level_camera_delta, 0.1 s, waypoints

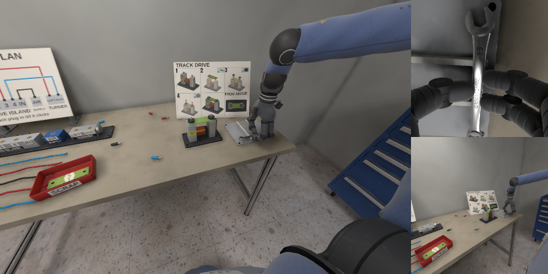R 236 410 495, 0 100 1, 29 1 -96, 6, tips 0 -17 159, 15 12 160, -15 12 160. Base. Head -14 40. Camera 432, 0 64 76, 100 0 0

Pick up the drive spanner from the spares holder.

R500500500500500500509t500495500i500506500m500506500 B500500500 E503500
